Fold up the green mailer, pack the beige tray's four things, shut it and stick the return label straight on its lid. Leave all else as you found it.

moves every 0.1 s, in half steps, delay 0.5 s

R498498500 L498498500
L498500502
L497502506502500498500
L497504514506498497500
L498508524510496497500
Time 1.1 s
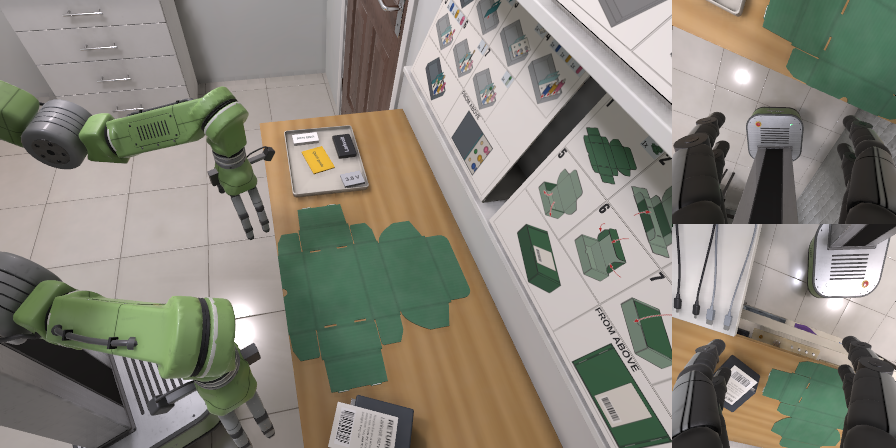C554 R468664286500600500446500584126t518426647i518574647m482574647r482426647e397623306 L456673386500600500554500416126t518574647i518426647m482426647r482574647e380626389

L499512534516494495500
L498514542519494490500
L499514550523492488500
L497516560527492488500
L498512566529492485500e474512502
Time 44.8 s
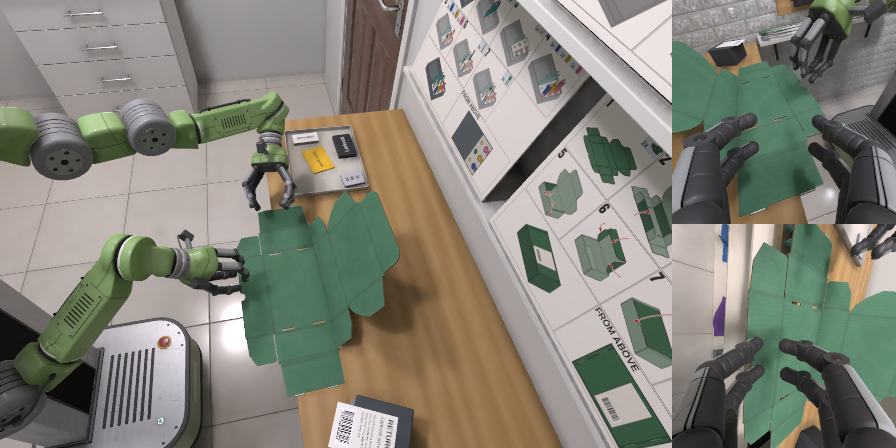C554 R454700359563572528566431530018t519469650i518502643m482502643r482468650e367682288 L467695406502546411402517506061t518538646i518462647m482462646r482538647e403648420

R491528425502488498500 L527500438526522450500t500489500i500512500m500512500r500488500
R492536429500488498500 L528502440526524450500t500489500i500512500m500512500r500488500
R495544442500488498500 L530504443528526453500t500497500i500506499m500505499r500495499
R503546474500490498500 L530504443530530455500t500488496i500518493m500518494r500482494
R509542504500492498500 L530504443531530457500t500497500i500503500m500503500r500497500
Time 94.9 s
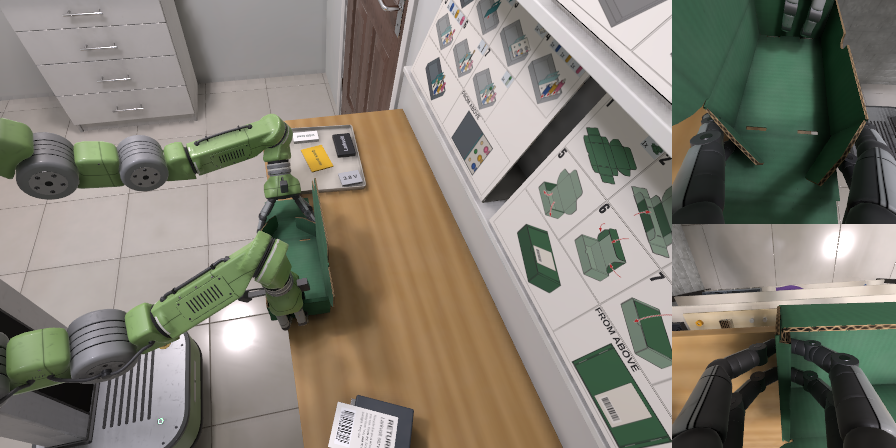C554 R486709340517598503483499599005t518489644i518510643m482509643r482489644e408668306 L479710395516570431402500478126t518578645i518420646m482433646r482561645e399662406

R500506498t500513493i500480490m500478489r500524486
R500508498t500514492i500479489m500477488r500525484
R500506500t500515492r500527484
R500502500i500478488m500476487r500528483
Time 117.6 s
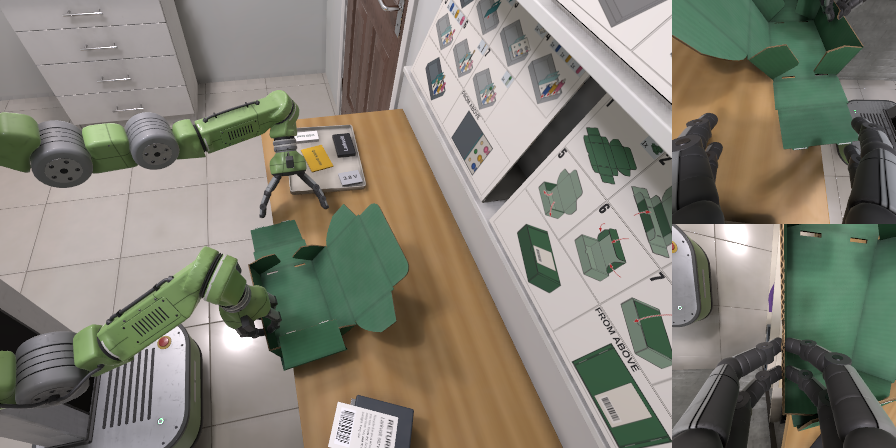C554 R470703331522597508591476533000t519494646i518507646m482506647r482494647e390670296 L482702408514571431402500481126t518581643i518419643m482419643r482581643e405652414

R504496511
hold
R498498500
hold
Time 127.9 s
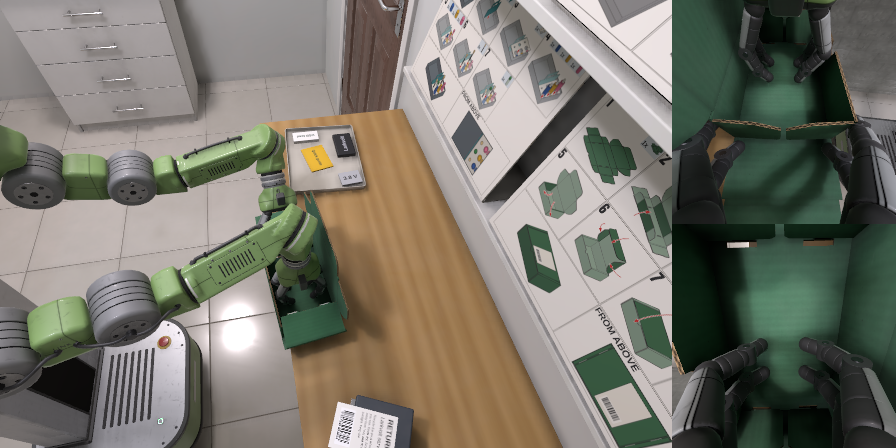C554 R488711354502600500595498530034t518475647i518525646m482525647r482475646e420653316 L478708384521571432404500471126t520578646i518425645m482445647r482555647e393666400

Lt501492504i500507502
hold
Rt501502501r500496503
hold
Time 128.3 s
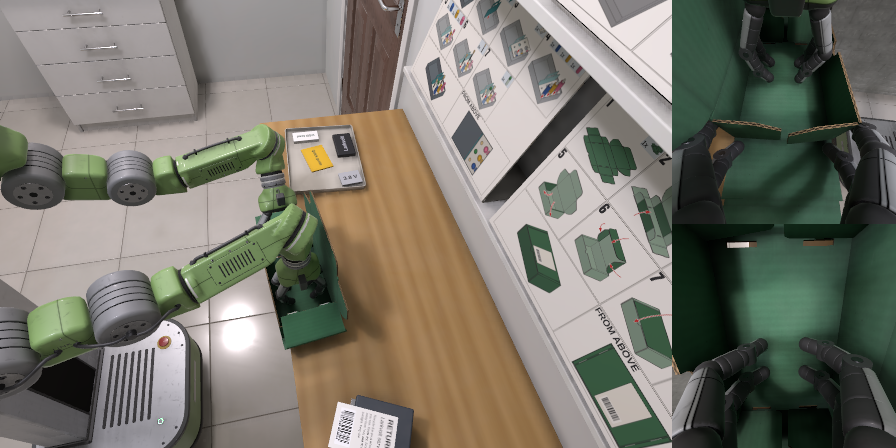C554 R488711354502600500595498530034t518475647i518525646m482525647r482475646e420653316 L478708384521571432405500470126t518579644i518424645m482444647r482555646e393667399

Lt501501501i500500501
L500504498t501502501
Rt500501500 L501512496t501499502
R495516497t500501499 L501516496t501498502i500504502
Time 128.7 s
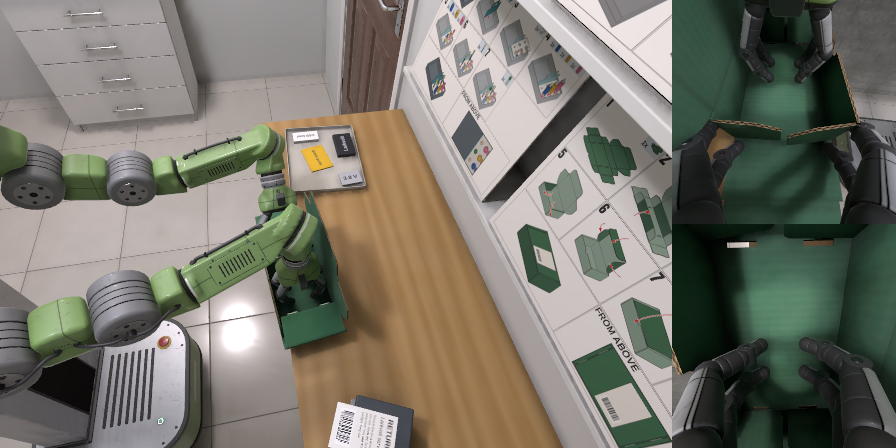C554 R488711354502600500595498530034t518475647i518525646m482525647r482475646e420653316 L478708384521571432405500470126t518575645i518426645m482444647r482555646e393667399

R495508497r500495501 L498516498t500495502i500507502
R496484497 L498518498t500492503i500509503r500500501
R498450498t500499500 Lt499494501i500509503
R498420498r500499499 Lt500497501i500499500
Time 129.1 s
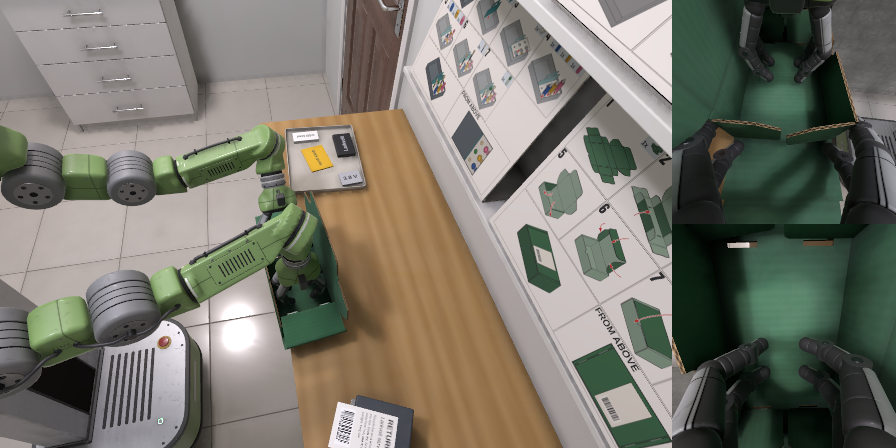C554 R488711354502600500595498530034t519475647i518525646m482525647r482475647e420653316 L478708384521570432404500470126t519578646i518424645m482444647r482555646e393667399

R491408496t500499500r500503499e500462500 Lt500495500r500497501
R490410488506490501500e500466492 Lt500494502i500498499m500497501r500496502e496510497
R494418478514476501500r500503499e500474478 Lt500492502m500496501r500495502
R499440463520462500500e501492464 Lt500492503i500502500m500495501r500494502
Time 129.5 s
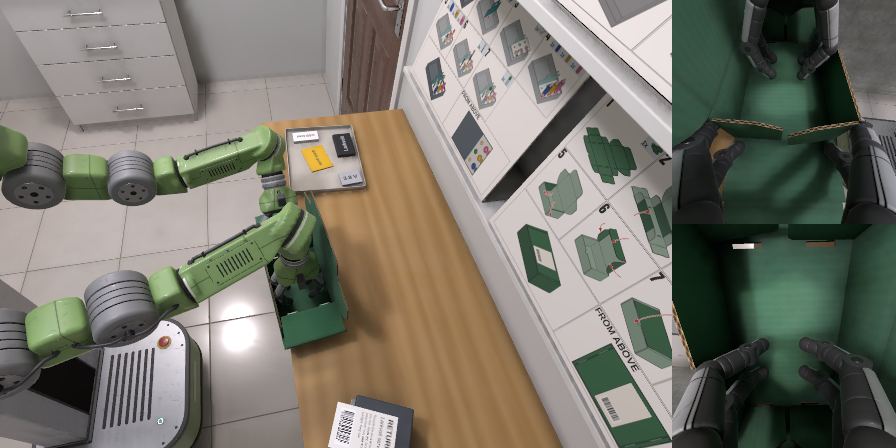C554 R487709354502600500595498530033t519476646i518525646m482525647r482472648e419653316 L479709384521570432404500470126t519578646i518427646m482445646r482557646e393667400

R508462451527450499500 Lt500492504i500504501m500495500r500494502
R512484443531444496500 Li500507502m500495499
R516494440534444493500
R516500440535446489500
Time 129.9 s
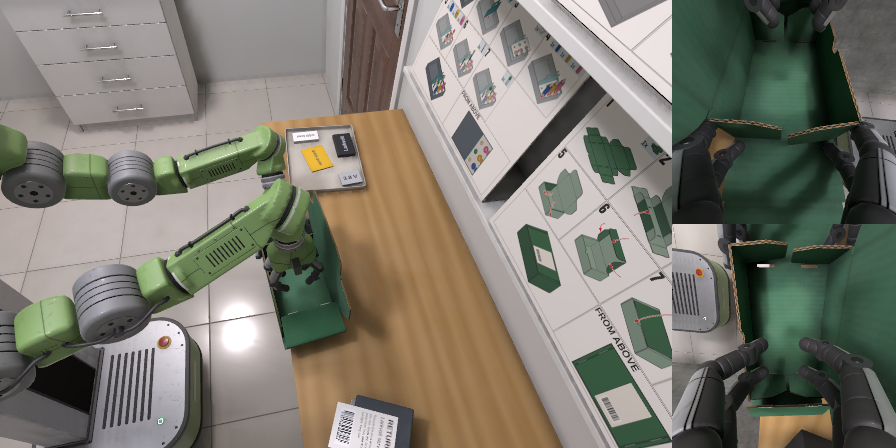C554 R486690352503600504594496535034t519475647i518525646m482525647r482474647e419646315 L479709384521571432404500470126t519576646i518424645m482445647r482557646e393667399

R516502440534446484500
R516502440535448480500
R516504440535448477500
R516510442534450474500
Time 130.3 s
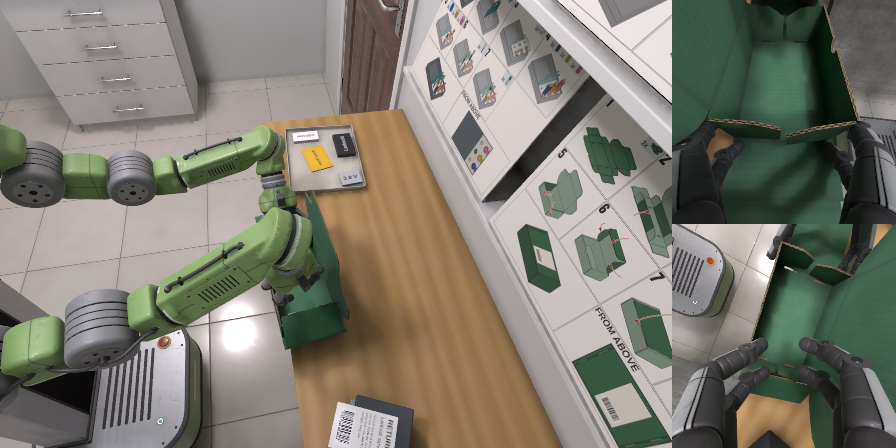C554 R486682344501598522578486561034t519475647i518525646m482525647r482475646e418647305 L478709384521571432404500471126t519575647i518425645m482444647r482555647e393667400

R517518444535454470500
R518528451537456469500
R520538459536458464500
R520544471529468469500 Lt500501500i500500501m500501500r500500499
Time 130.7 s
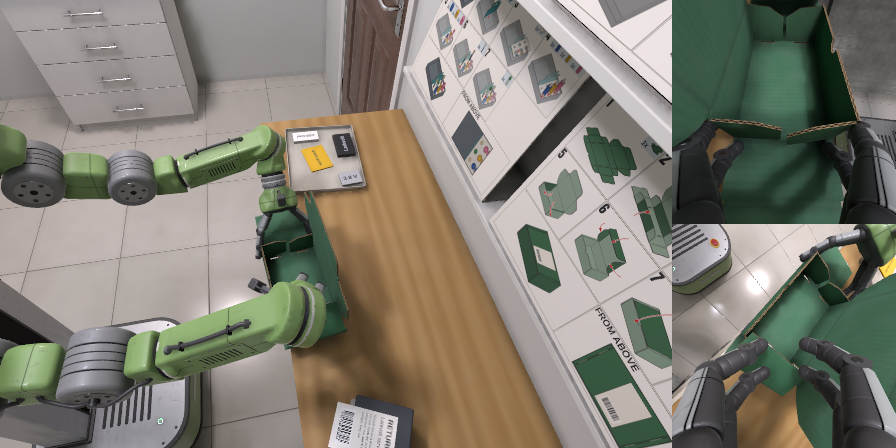C554 R490682330498587549541456580034t519475647i518525646m482525647r482475646e419652293 L478709384521571432404500471126t519575647i518426645m482444647r482555647e394666400

R516546481518480479500 Li500501502r500501499
R510532490511490488500 Lt501500500i500503503m500502500r500501498
R505514497503496495500 Lt501496501
R500502500 Lt502492501i500507503m500499500r500498500
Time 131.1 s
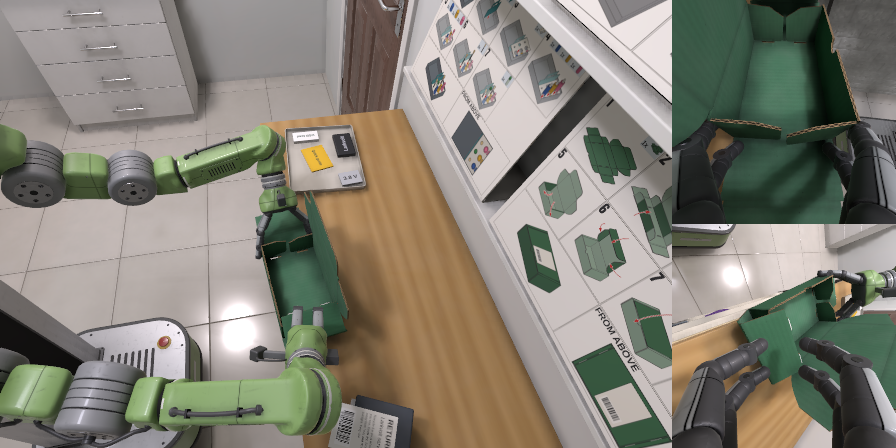C554 R494686319495572569500431572034t519475647i518525646m482525647r482475646e422657282 L478709384520571432404500471126t519575647i518426645m482443647r482555647e394666400

Lt501491502i500508503m500498501r500495502
Lt501489502i500505501m500497501r500494503
hold
Lt499501501i500501499m500499500r500499501
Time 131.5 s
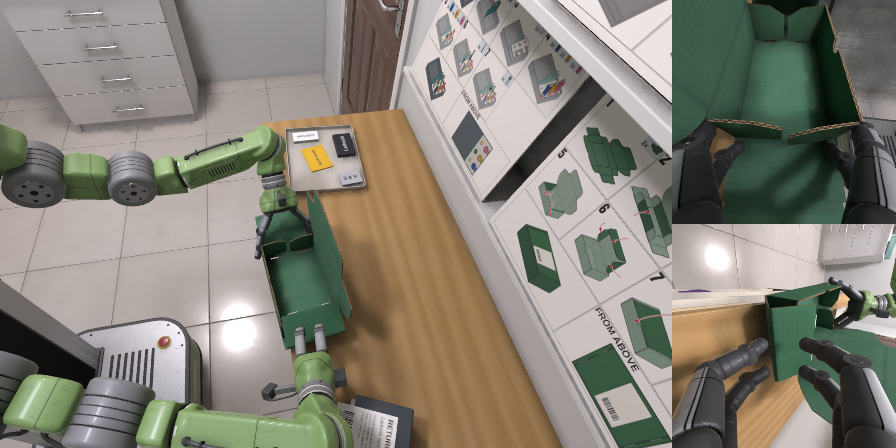C554 R497694316494563578481423561034t519475647i518525646m482525647r482475646e424660277 L479709384521571432405500470126t519579645i518424645m482445646r482558646e393667400

R502502502 Lt498499503
R504502503 Lt497495504i500502500m500501499r500499501
Lt498494504i500503501r500498502
Lt499492505i500504502
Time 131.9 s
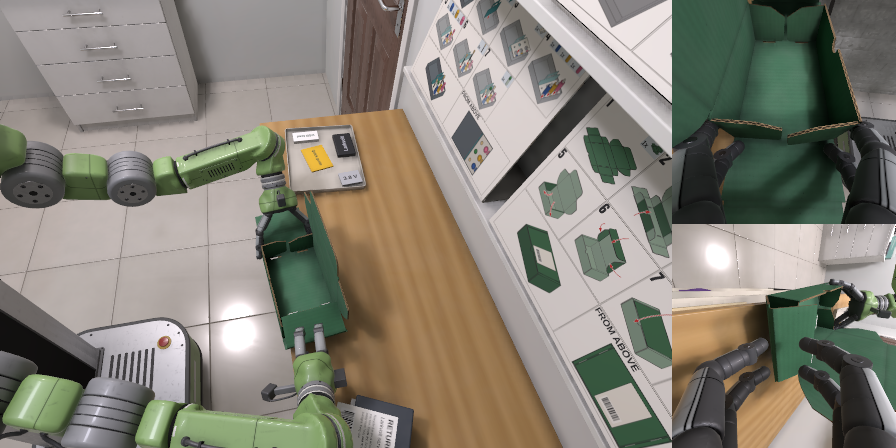C554 R497694316494563577481423561034t519475647i518525646m482525647r482475646e424661277 L479709384522571433405501470126t520574646i518425646m482444647r482557646e393667399

Lt501491505i500504503m500500501r500497503
R499504504502500500500 Lt503487504i500505503r500497502
R500518512508498502500 Lt503504496i500502501r500501499
R498530522513498505500 Lt504504496i500504501m500502501r500502497
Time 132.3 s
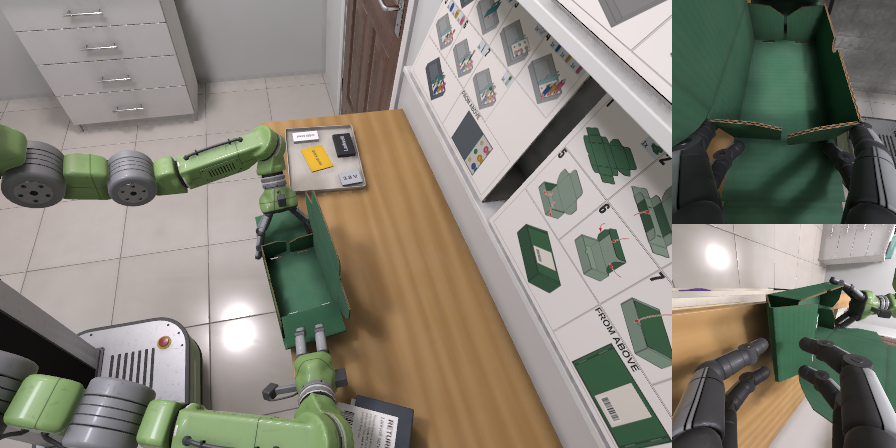C554 R497694316494563577481423561034t519475647i518525646m482525647r482475646e425661277 L479709384521571433404500470126t518577646i518425645m482444646r482557646e393667400

R495532525515500505500 Lt503505495i500505501m500502501r500504497
R493520525513500505500 Lt502499498i500505501r500501498
R491502525506500501500 Lt500493502m500499501r500499500
R491488527498500500500 Lt497489506m500498501r500497502
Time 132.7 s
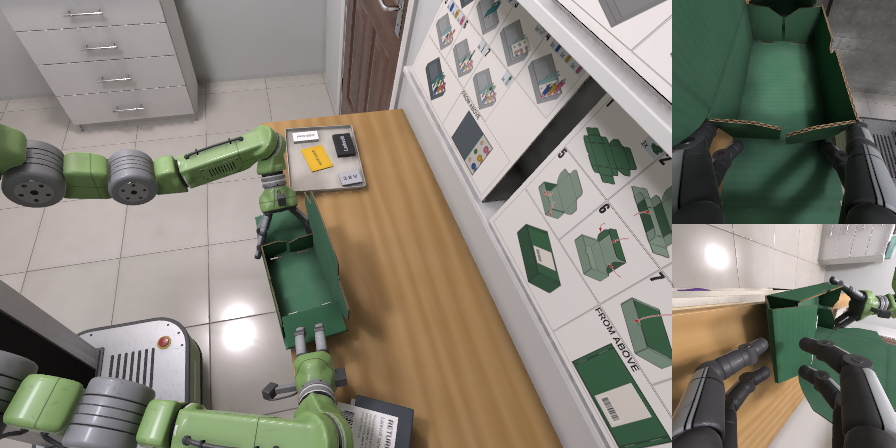C554 R497694316494563578481423561034t519475647i518525646m482525647r482475646e425661277 L478709384520570432404499471126t518577647i518424645m482443646r482555648e394666400

R490486531491500496500
R489488533485500495500
R490494531483500494500 Lt499500501i500499500m500499499r500498502
R492504527483500494500 Lt500500502i500499501m500499499r500498503
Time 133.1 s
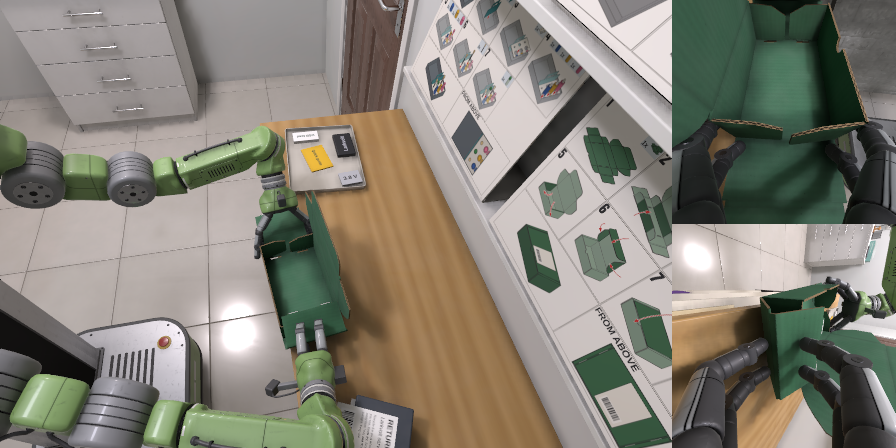C554 R496700322491554584483416552034t519475647i518525646m482525647r482475646e425662278 L479709384522571433405501470126t521580642i518427645m482446647r482558644e393667399

R494516519487500495500 Lt500498502i500501502m500498498r500496503
R496526511490500498500 Li500503503m500498499
R498520508485500495500 Lt501491503i500507503r500495502
R498512508477500493500 Lt501491502i500509503m500498501r500495501
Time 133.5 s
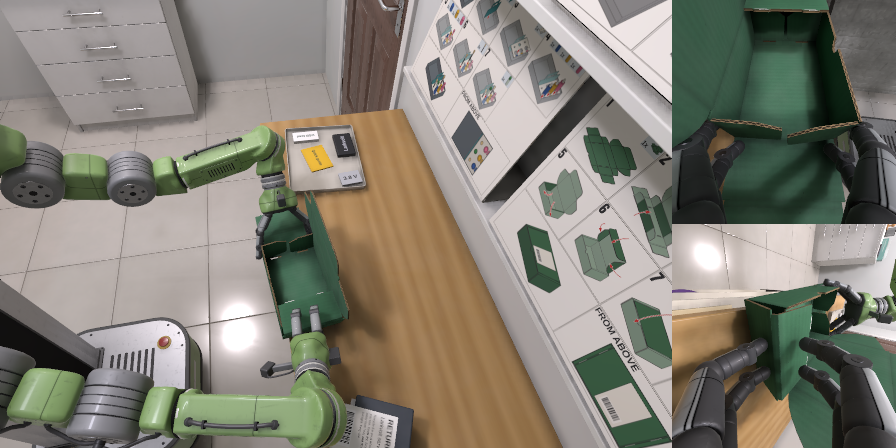C554 R494697328493561579481421559035t519474647i518525646m482525647r482475646e422664282 L479709384522571433405501470126t519575646i518426645m482445647r482557646e393667399

R496510509467500489500
R496514511462500488500e488514530 Le493508496
R496518509462500488500 Lt500501500i500502500m500501501r500500499
R498522508469502490500i500498500 Li500501499m500502501r500500498
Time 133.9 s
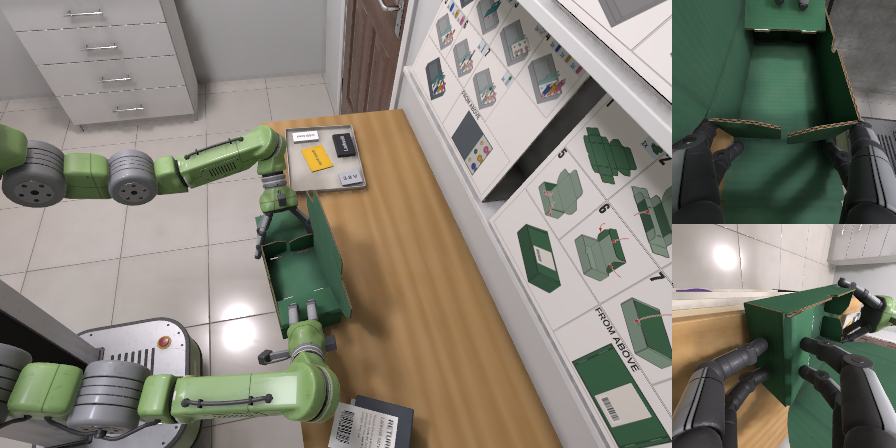C554 R493701331495569572478429567035t519475646i518526646m482525647r482475646e420666285 L479709384520571432404500471126t519578646i518423645m482444645r482556647e394666400

R499524504483500494500 Lt500500501
R500524502i500498501 Lt500497503i500502500m500502502
R500516502i500498501 Lt500494503
R500506500 Lt500490504i500504502r500497502
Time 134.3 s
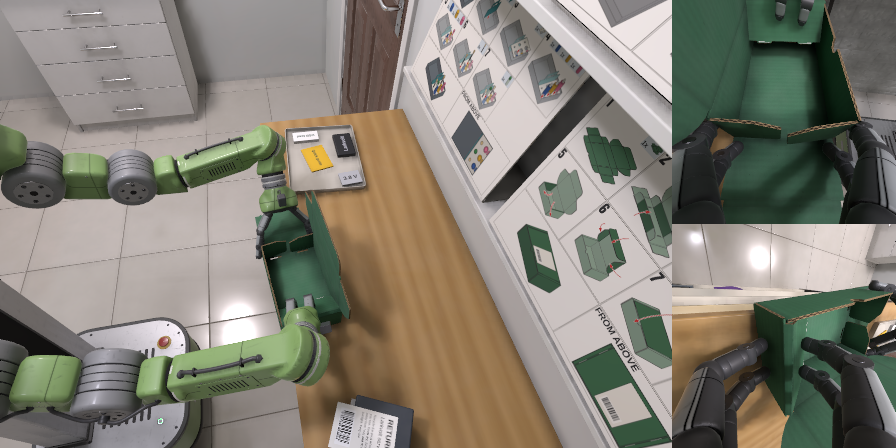C554 R492704333501585553473449582036t519475646i518526646m482525647r482475646e418667290 L479709384521571432405500470126t519575646i518425646m482443646r482556647e394666400

Rt499501500i500497500
Lt500498500i500501501m500500499r500499502
R500500500498500500500t500498500i500501499m500504500r500497500 Lt500498499i500503502r500499502
R502494500496500499500t500492500i500507499m500508500r500492500 Lt500500498i500504503m500501498r500498503
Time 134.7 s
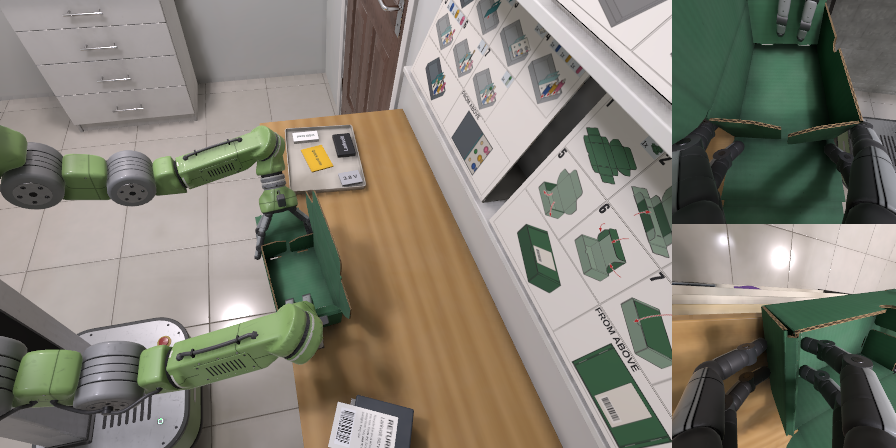C554 R492709333504590544472459587036t519475647i518526647m482525647r482475646e416669293 L479709384522571433405501470126t519580645i518425644m482444647r482557645e393667399

R502486498494500499500t500490500i500509499 Lt501497499i500506503r500496503
R504468491500498500500t500494500i500508499 Lt501496501i500507503m500500499r500494503
R508452481505498505500t500499500 Lt501494504i500507503m500499501r500493503
R515442466503498507500 Lt500493505i500507502m500499502r500492502
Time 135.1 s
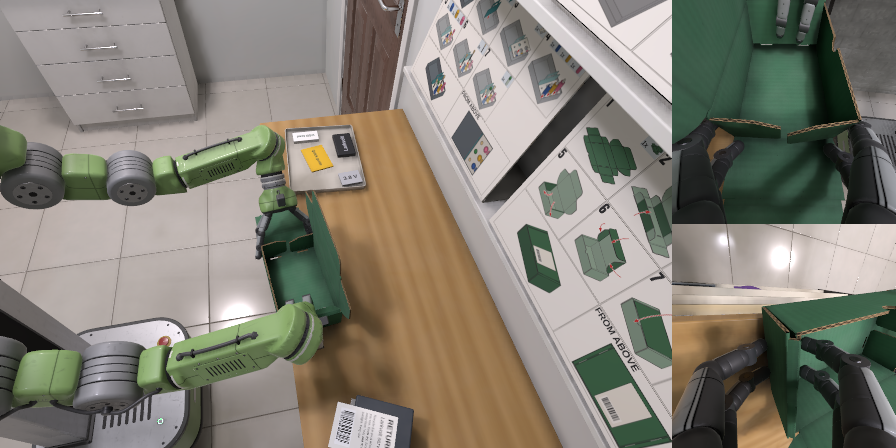C554 R492709333504590544472459587035t518475647i518525647m482525647r482475646e416670293 L479709384522571433405501470126t519576647i518424645m482444647r482556646e393667399

R522442453500496508500
R527452438502496511500i500498500 Lt500499501i500500499m500500501r500500499
R526468434504496511500 Lt499499500r500502497
R515484456 Lt499498500i500499499r500504497
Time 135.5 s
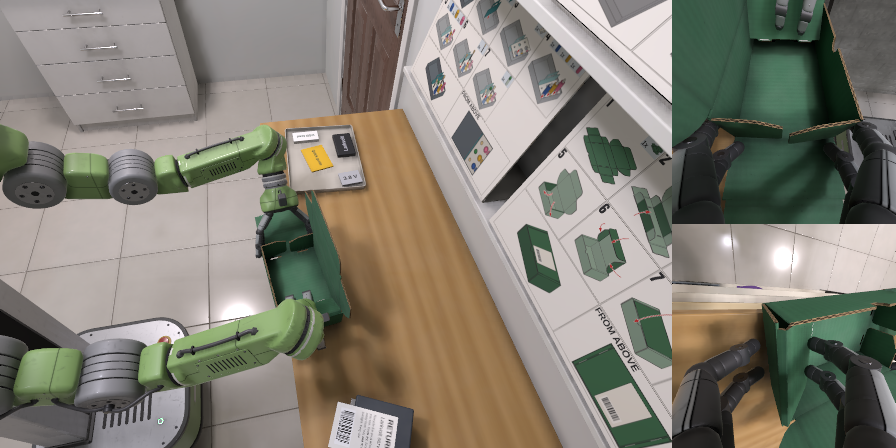C554 R493704332504590542471460587053t518466647i518535646m482532647r482468647e417668294 L479709384520571432404500471126t519576645i518426646m482444645r482557647e394666400

R505494485 Lt499496501i500500499r500503497
Lt500494501i500501500m500500501r500501499
Lt501494502i500503501r500499501
R500502498502500502500t500503500i500497500m500497500r500503500 Lt501493503i500505503r500497503
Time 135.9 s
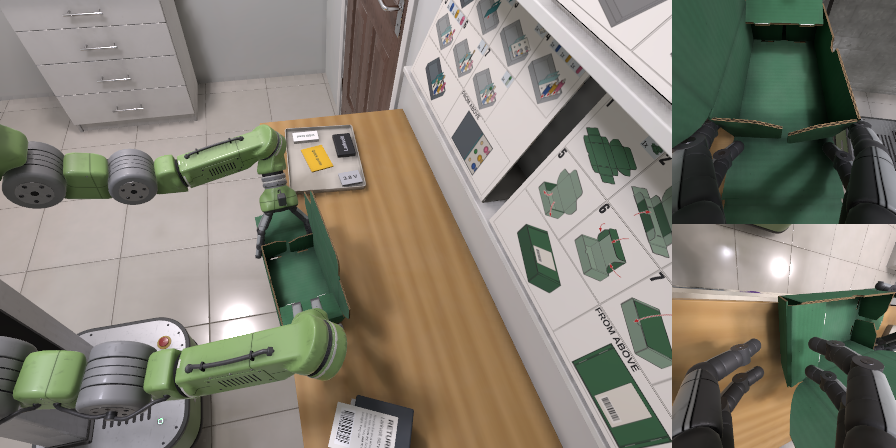C554 R498693321497590544472457586052t518467647i518535646m482533647r482467646e424658290 L479709384520571432404500471126t519577646i518426646m482444646r482556647e394666400

R505510485507498506500t500509500i500492500m500491500r500509500
R509518473512496511500t500512500i500489500m500488500r500512500 Lt500501501i500503502r500498503
R510528471514498509500t500512500i500489500m500488500r500512500 Li500504502m500501500r500497503
R507534477513500505500t500511500i500489500m500488500r500512500
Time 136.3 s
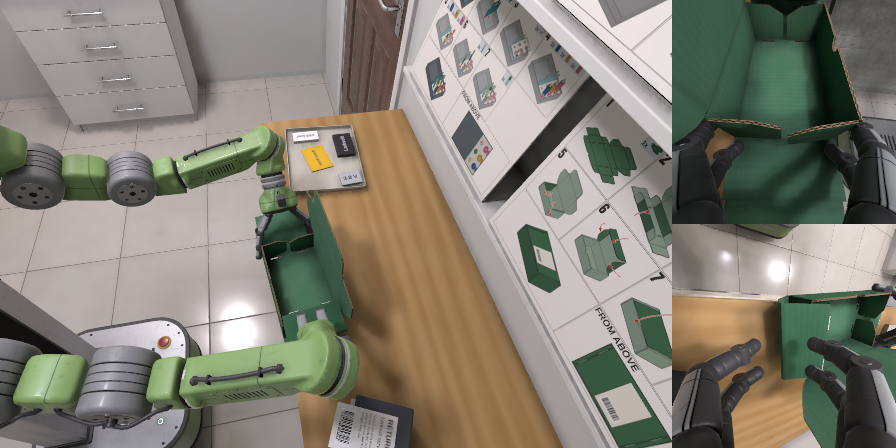C554 R499691317495589545472456585051t518467647i518534646m482533647r482467646e427654287 L479709384522571433405501470126t518576646i518424644m482444646r482557644e393667399

R502536492510500502500t500505500i500490500m500495500r500505500 Lt501497501i500505502m500501499r500495503
R497534505508500502500t500504500i500496500m500495500r500505500 Lt501494502i500505502m500500499r500494502
R494526517508500502500t500501500m500499500r500501500 Lt501492502i500506501r500493501
R491514523505500503500t500505498i500495498m500492497r500507497
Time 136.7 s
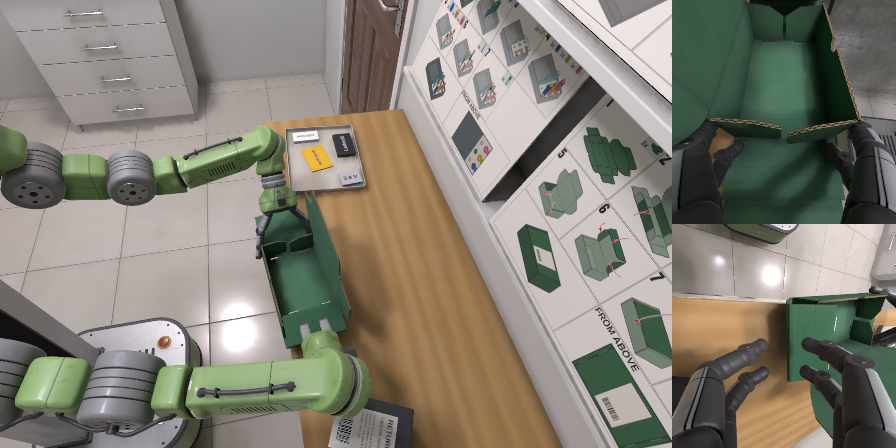C554 R500694314489586550473449582033t518477647i518526646m482524647r482476647e430653284 L479709384521571433404500470126t519577646i518425645m482444647r482557646e393666400

R491500527509500504500t500501500i500498500m500499500r500501500
R491488527515500505500 Lt500501500i500499500m500501501r500499499
R491486527517500506500i500501502 Lm500501502
R490490529517502506500 Lt499500501i500500502m500504503
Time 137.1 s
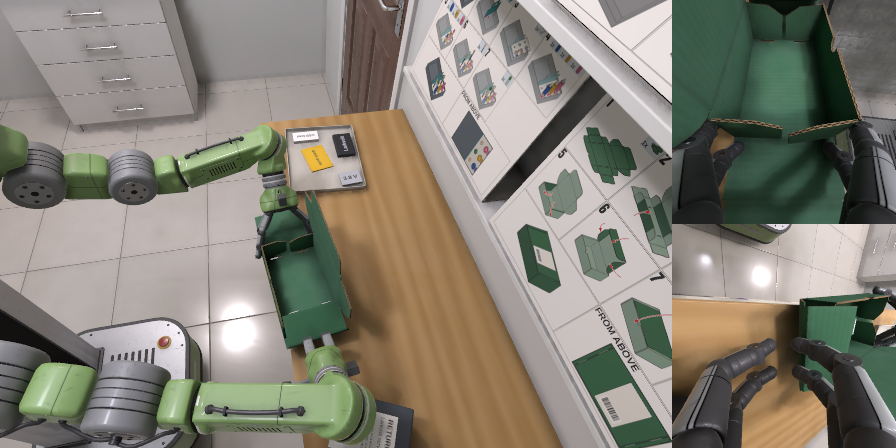C554 R500701313487582556474443578017t518484647i518516646m482517647r482483647e431654282 L479709384520571433404500471126t519577646i518426646m482444646r482557648e394666400

R490492531517502506500i500501501 Lt499498502i500502502m500505504r500498501
R489494533517500506500i500502501 Lt499495503i500505503r500496502
R490494529515500505500 Lt500493503i500508503r500495503
R492494521 Lt501490503i500506502m500504501r500494503
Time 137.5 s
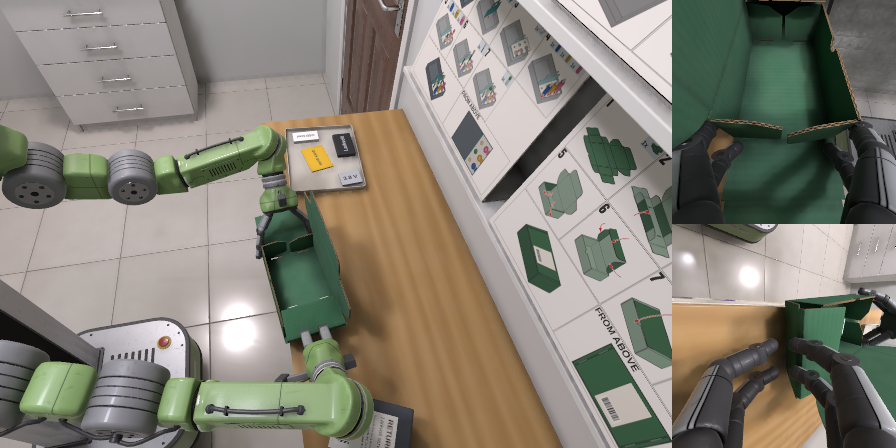C554 R498701319485576563476435572012t518486647i518514646m482514646r482486646e431655282 L479709384520571433404500471126t519576646i518425645m482444645r482557646e394666400

R495500513489500496500i500503501
R496504511473498491500i500506502 Lt501498500i500500499m500497497r500498500
R496508511464500489500i500508503 Lt501499499i500499498m500494496r500498499
R496514511462500488500i500509503 Li500498498r500499498
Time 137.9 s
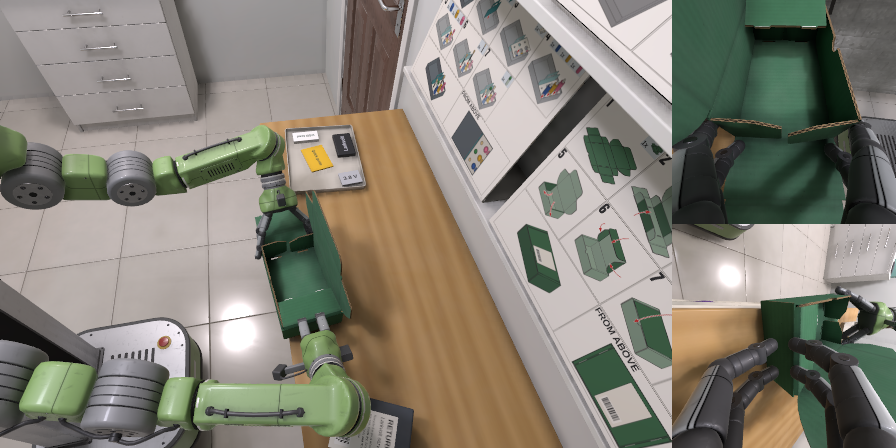C554 R496699326482567572479426564011t518486647i518513646m482514647r482486647e430656283 L479709384522571433405501470126t518578646i518424646m482445648r482557646e393667399

R496518511467500491500 Lt502499500i500501499m500496497r500498499
R494522511473500494500i500510504 Lt501499501i500504501m500498499r500498501
Ri500510504m500502502 Li500508504m500500501r500498503
Ri500511505
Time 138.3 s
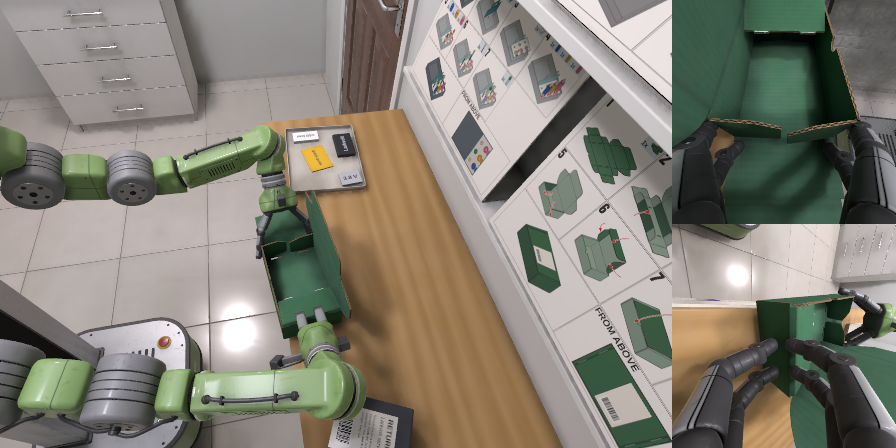C554 R496698327485575565476434571009t518486647i518510645m482514646r482486647e429657285 L479709384521571433404500471126t519576646i518424645m482444647r482556647e393666400

hold
Ri500512506 Lt498499501i500503502m500504502r500500501
R496524507502500502500i500513506m500503503 Lt497499501i500504502m500506503r500500501
R497520504521500508500i500514506 Lt497498502i500506503m500508504r500500502
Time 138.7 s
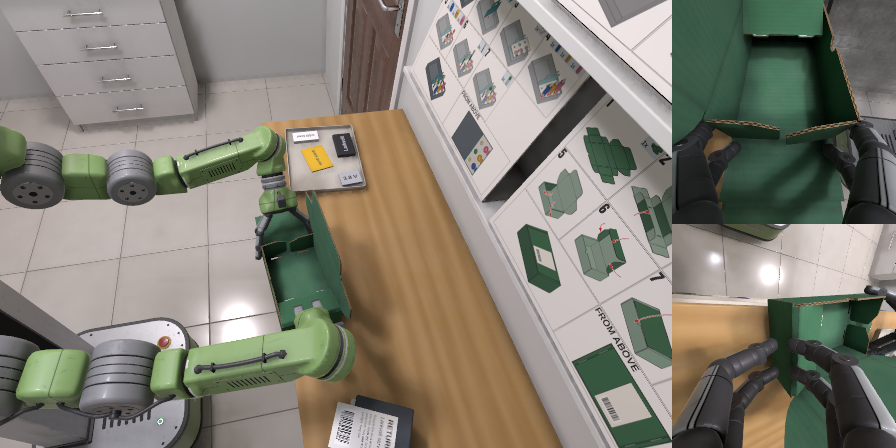C554 R496697327491587548472451583010t518486647i518511644m482513645r482486647e427657290 L479709383520571433404500471126t520575646i518423643m482441644r482556645e394666400

R498514502540502516500m500504503 Lt498497502i500508503m500509503
R495508505547502518500i500515505 Lt499495502i500509503m500509502
R494502511544502515500i500516505 Lt501492502i500507502m500509500r500498501
R493500513529502508500i500517505m500505502e507510485 Le496506497
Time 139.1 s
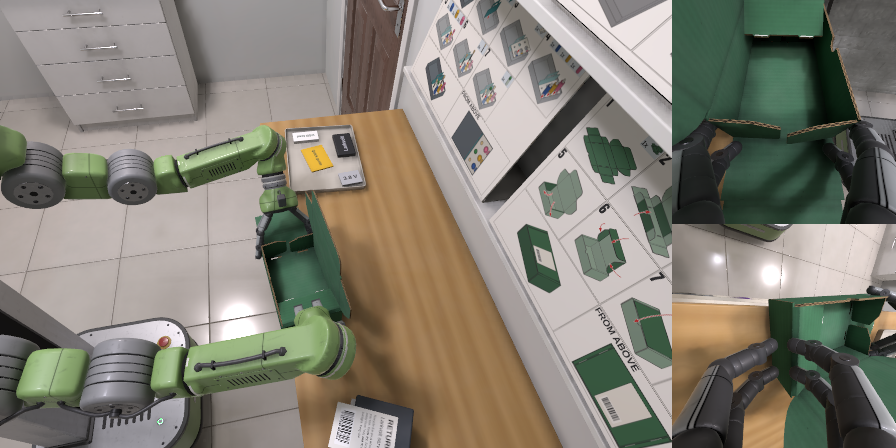C554 R496697327491587548472451583010t518486647i518511645m482513645r482486647e427657291 L479709384520571433404500471126t519576646i518424645m482442646r482556646e394666400

R495502513514500503500i500518505 Lt503496501i500498499m500499498r500497499
R495504513504500501500i500519505m500505502 Lt504495502i500497499m500497497r500496499
Ri500520505m500505501 Lt506494502i500497499m500497497r500496499
Ri500521505 Lt505493503i500501500r500495500
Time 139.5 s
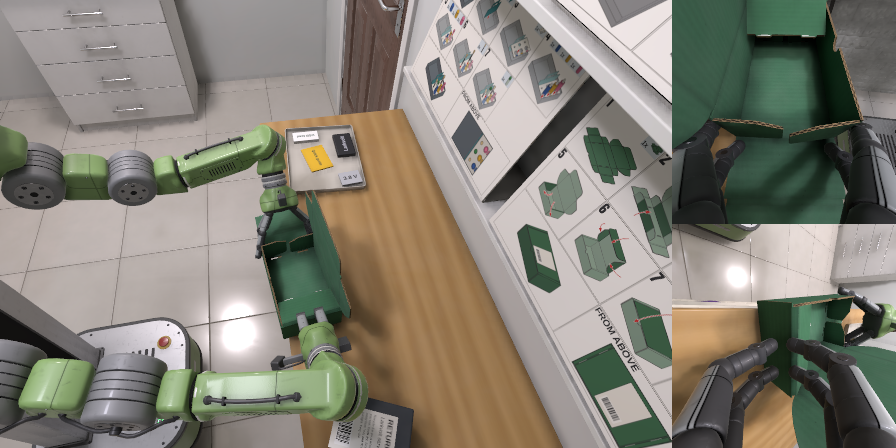C554 R496698327483572567477431568009t518486647i518511646m482513647r482485647e429656285 L479709384521571433405501470126t517578646i518427646m482445648r482558647e393666400

Ri500521506 Lt503493503i500504501m500499500r500495502
R496504509i500522506 Lt500493504i500508503m500501503r500494504
R498506500i500523506
R502508492i500524506m500499500
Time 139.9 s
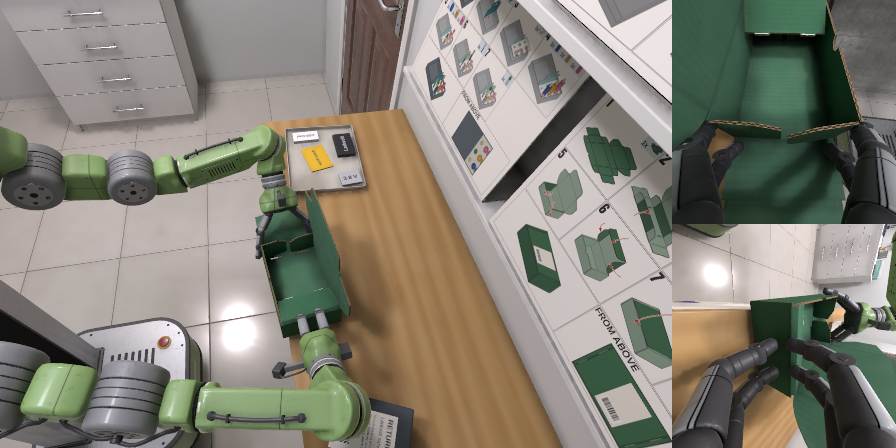C554 R495697328481561577480421558009t518486647i518510646m482514647r482485647e431656283 L479709384521571432404500471126t519576646i518423645m482443646r482557645e393666400

R502508492502502500500m500497499 Lt497498500i500503502m500502501r500501500
R500502498504502501500 Lt495499498i500504502m500503500
R500494502505500503500i500515502 Lt495502497i500506503m500504500r500501499
R499488506507500504500i500512502 Lt497499498i500508503m500504500
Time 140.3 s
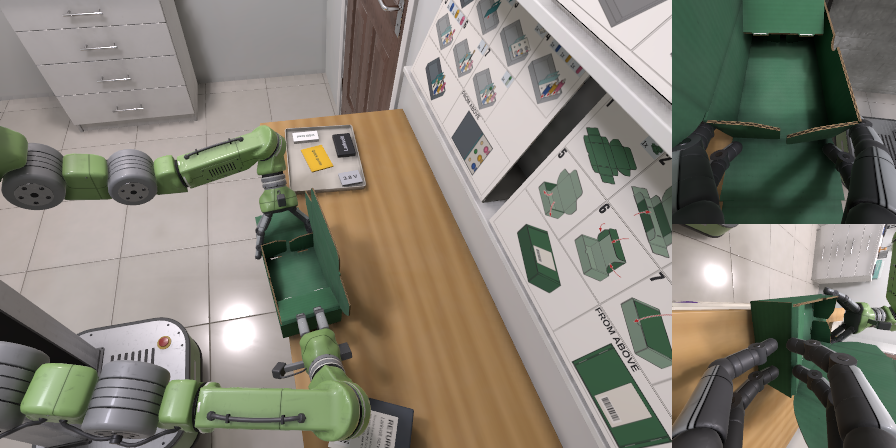C554 R495697327481561577480421558010t518486647i518511646m482518648r482485647e430656283 L478709384520570432404500471126t521576646i518424644m482443646r482556646e394666400

R498490512i500510501 Lt500497501i500509503r500499500
R492496517i500491498 Lt503494504r500497501
R493498517t501500500i500485497
R493502515i500485497
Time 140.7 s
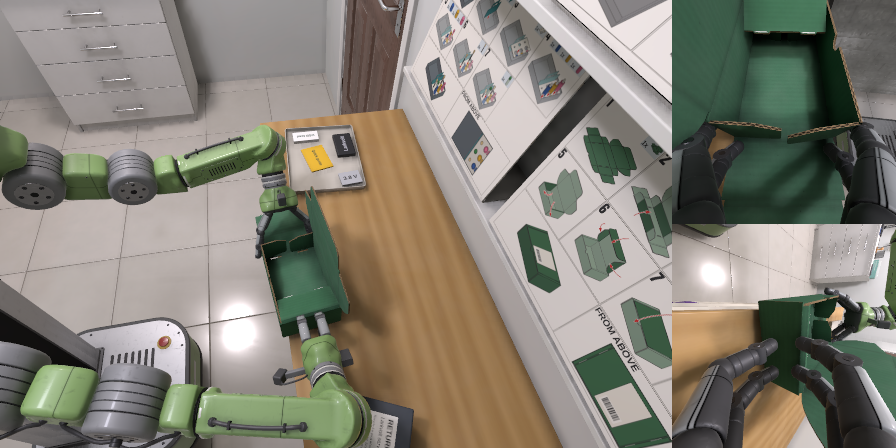C554 R496698325480559578481420556020t518486647i518521649m482516647r482485647e431656281 L479709384521570432404500471126t517577645i518424645m482444647r482557646e393666400

Lt502498502i500498499m500499501r500497502
Ri500496498 Lt503497502i500497499r500495503
Ri500498499 Lt504495503i500497499m500498502r500494504
Lt504493503r500494504
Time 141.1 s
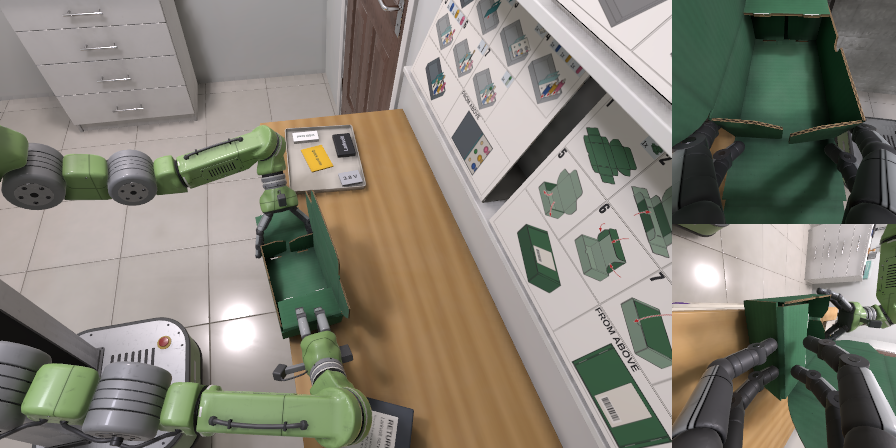C554 R495697328480557580482418554026t518485647i518527650m482515647r482485647e431656282 L479709384521571433405501470126t517577645i518427646m482445646r482558645e393666400

Lt502492502i500502500r500493503
Rt500501499 Lt500493501i500506501m500499500r500494501
R500502500506502501500
R498506498515502505500
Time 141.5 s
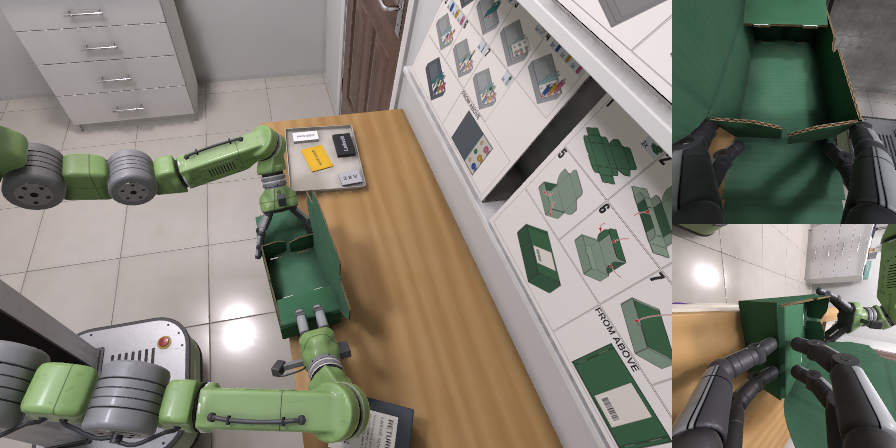C554 R495697329480557580482418554014t519485647i518515647m482515647r482485647e430657282 L479709384521571433404500471126t519577646i518424645m482444647r482557646e393666400

R498510498515502505500
R500512498
R500512500496500499500t499499501
R500508502485500495500e500498502 Le495520497
